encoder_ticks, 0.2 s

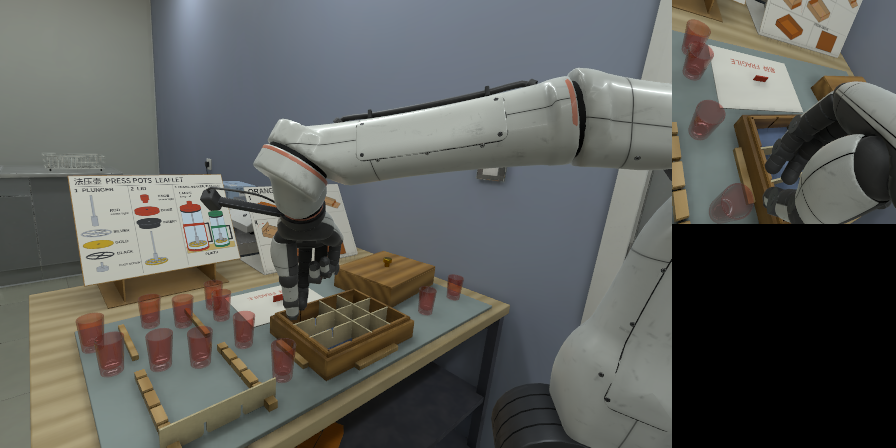R joints -29 -20 122 -63 84 59, 456 72 1000, 0 -3 -100, 72 -69 3, 12, tips 21 50 176, 34 83 178, 9 83 178, -14 57 93, -31 56 84. Torso joints 370. Base. Camera 4 405 1278, 71 -66 -23, -67 -74 6
1720,1818,3439,1326,3001,2719,12,21,50,176,34,83,178,9,83,178,-14,57,93,-31,56,84,370,0,0,2048

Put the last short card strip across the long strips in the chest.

1686,1793,3457,1363,2948,2681,13,21,49,176,34,83,178,9,83,178,-14,58,93,-30,56,84,370,0,0,2048
